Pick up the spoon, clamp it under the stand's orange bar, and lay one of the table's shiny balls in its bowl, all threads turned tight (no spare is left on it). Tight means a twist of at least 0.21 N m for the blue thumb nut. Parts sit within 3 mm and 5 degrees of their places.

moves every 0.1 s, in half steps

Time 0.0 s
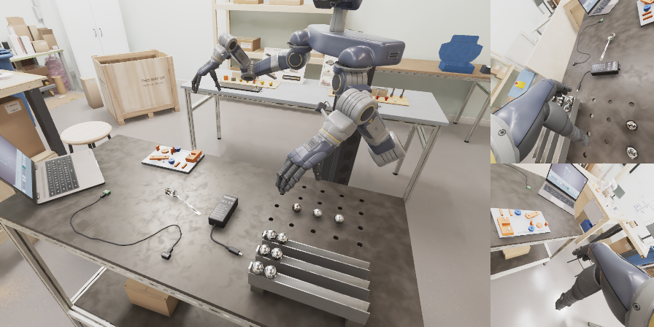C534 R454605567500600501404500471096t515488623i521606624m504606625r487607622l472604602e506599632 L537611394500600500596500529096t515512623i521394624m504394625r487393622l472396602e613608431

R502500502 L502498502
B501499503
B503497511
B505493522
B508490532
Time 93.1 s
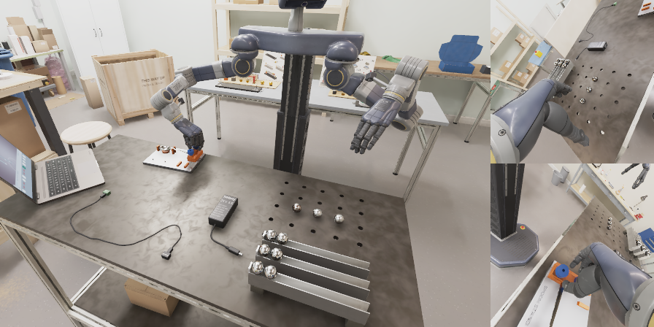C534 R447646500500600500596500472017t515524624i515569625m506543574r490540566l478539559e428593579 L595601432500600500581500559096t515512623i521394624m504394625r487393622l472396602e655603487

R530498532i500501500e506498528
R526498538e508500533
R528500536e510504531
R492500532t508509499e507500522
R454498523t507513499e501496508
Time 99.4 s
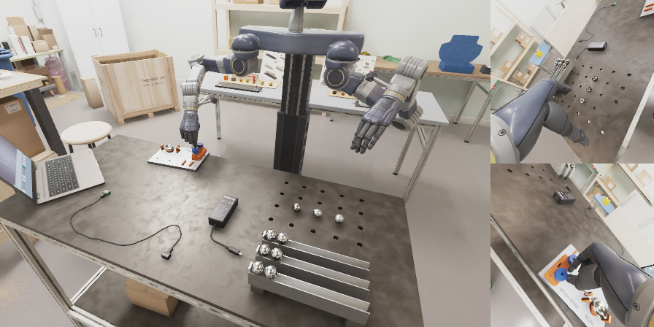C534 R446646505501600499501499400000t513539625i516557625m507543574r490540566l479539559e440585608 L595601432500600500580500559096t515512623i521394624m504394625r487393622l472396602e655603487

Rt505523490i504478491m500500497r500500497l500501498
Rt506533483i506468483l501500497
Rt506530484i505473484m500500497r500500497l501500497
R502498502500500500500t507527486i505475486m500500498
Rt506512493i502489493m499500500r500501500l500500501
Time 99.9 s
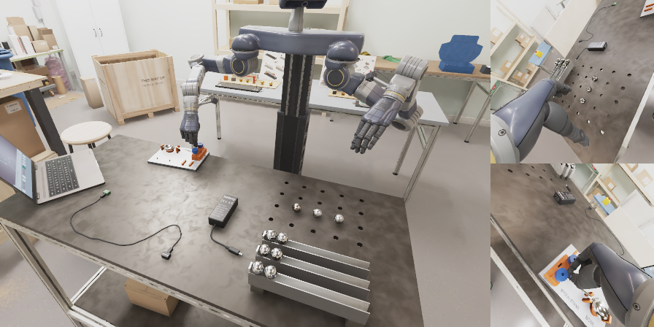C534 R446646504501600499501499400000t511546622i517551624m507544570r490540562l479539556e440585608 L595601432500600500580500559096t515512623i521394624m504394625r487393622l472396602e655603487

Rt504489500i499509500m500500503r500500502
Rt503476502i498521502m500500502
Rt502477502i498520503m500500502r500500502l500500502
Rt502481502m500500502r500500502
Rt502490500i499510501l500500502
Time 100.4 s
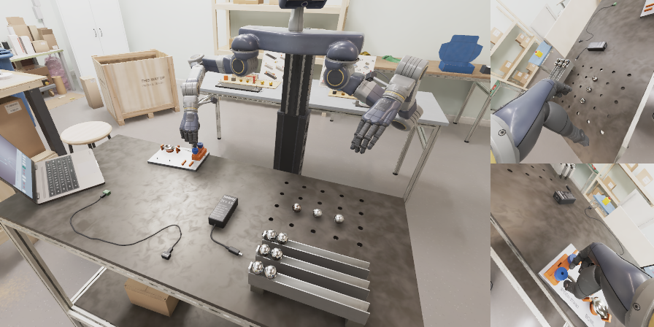C534 R445646505501600500501499400017t514523624i516566625m506543573r490540565l479539559e440585609 L595601432500600500581500559096t515512623i521394624m504394625r487393622l472396602e655603487

Rt501498500i499510501
Rt500501500i498510501
Ri498511501
R500500498500492500500t500502500i498512501e494490494
R500500498500464500500e487482485
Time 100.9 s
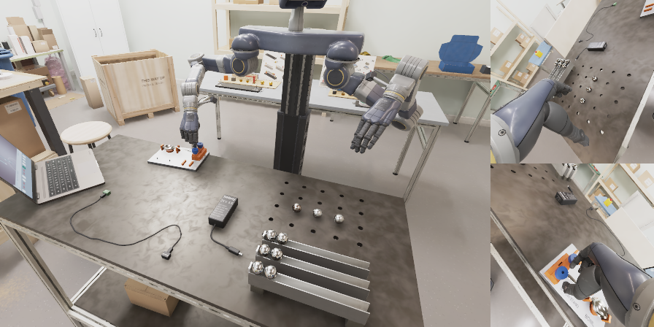C534 R446646505501600500503500400019t515521624i515567625m506544574r490540566l479539560e439584608 L595601433500600500581500559096t515512623i521394624m504394625r487393622l472396602e655603486

R500500496500440502500i498513501
R502500494498424500500
R502500496500412500500i499513501
R504500496500404500500e465520428
R504500496500402500500i500506501
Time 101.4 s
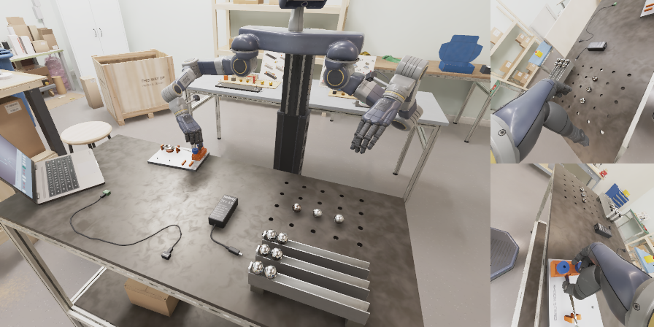C534 R445646505501600500575500434025t515522624i514581626m506544574r490540566l479539560e433588597 L595601432500600500580500559096t515512623i521394624m504394625r487393622l472396602e655603487

R502500498500402500500i501495500e464502409
R502500502500402500500i501492500
R502498504500426500500i501492499e479490426
R502498502500466500500t500500501
R500498502500492500500
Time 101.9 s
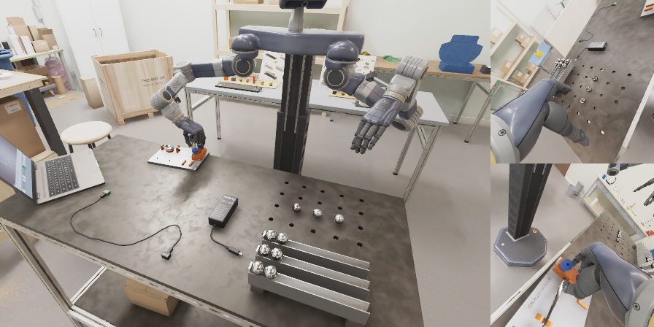C534 R446646504501600500599499490022t515522624i515575626m506543574r490540566l479539560e427587578 L595601432500600500580500559096t515512623i521394624m504394625r487393622l472396602e655603487

Ri500496499
R500498504500500500500i500495500
hold
Ri501494500
R509500509t500499500i501496499
R525500522
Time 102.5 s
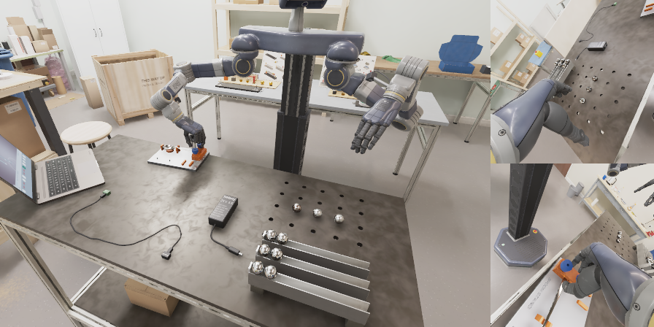C534 R446646505501600500599499490021t515522625i514573626m506543574r490540566l479539560e427587579 L595601432500600500580500559096t515512623i521394624m504394625r487393622l472396602e655603487

R529500524i501497499
R515500515i501499499
Ri500502500
Ri500503501
R502500500
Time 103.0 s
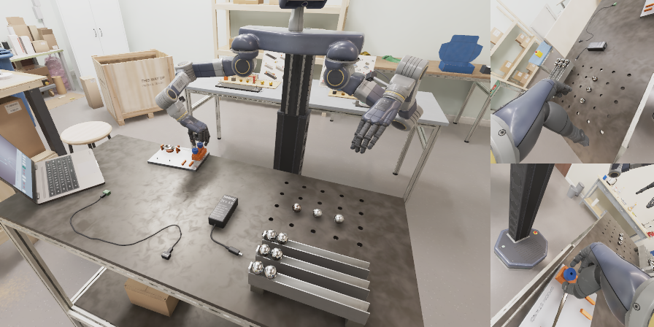C534 R450646508501600500599499490022t515521625i515572625m506543574r490540566l479539560e428588582 L595601432500600500581500559096t515512623i521394624m504394625r487393622l472396602e655603487

Ri500501500
hold
Rt500506500i499494500
Ri499496500
Rt500506500i500495500
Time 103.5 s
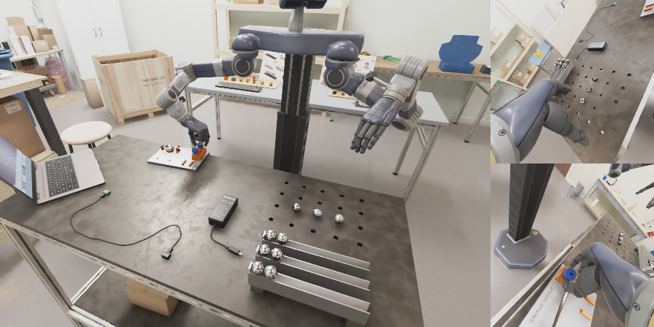C534 R450646508501600500599499490017t515525625i515570626m506543574r490540566l479539560e428588582 L595601432500600500581500559096t515512623i521394624m504394625r487393622l472396602e655603487

Rt500506500i500494500
Rt500501500
Ri500494500
Rt500503499i500497499
Rt501516496i502486496m500500498r500500499l500500499
Rt503529490i505476490m500500497r500500497l501500497
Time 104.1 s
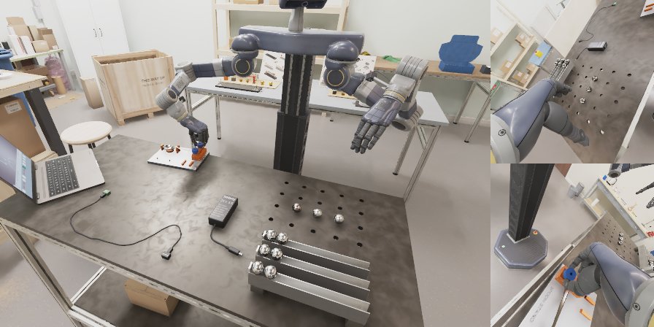C534 R450646508501600500599499490012t515527625i515564625m506544574r490540566l479539559e428588582 L595601432500600500580500559096t515512623i521394624m504394625r487393622l472396602e655603487

Rt504536485i506468485m500500497
R502500502500514500500m500500497r500500497
R502500500500536500500m500500497r500500497l501500497e508500531
R502500498500552500500m500500497
R502500498500558500500t507534486m500500497r500500497
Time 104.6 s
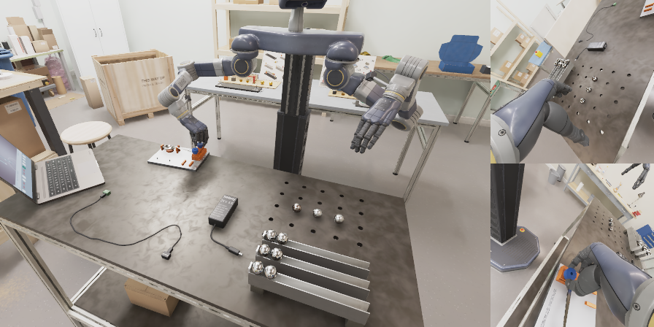C534 R450646508501600501593500462009t510529624i517563625m507544569r490540561l480539555e429588588 L595601433500600499581500559096t515512623i521394624m504394625r487393622l472396602e655603487

R502500496498560500500m500500497r500500497l500500498e522502556
R500500496498560500500t513534486m500500497l500500498
R498498496498546500500t516534485i503471486m500500497r500501497l500501498
R498498496498524500500t520534485m500500497
hold
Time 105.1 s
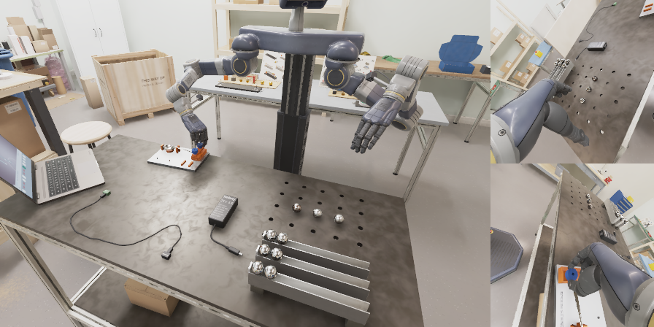C534 R451646508501600500573499431007t510531624i518562625m507544564r491541557l479540552e434589599 L595601432500600500581500559096t515512623i521394624m504394625r487393622l472396602e655603486

Rt521535485m500501498r499501499l500501499
Rt513533485i503471486
R500500502500500500500
Rr500502499l500501499
hold
hold
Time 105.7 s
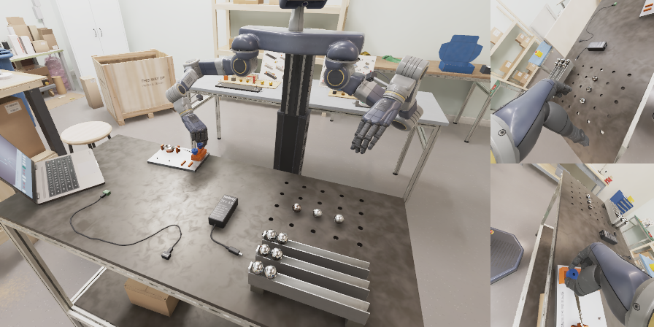C534 R451647508502600500573499432007t513531624i517562625m507545562r490543556l478542551e435589599 L595601432500600500580500559096t515512623i521394624m504394625r487393622l472396602e655603486

R500500502500500500500
hold
hold
Rt513533485i504472487
R500500502500500500500
hold
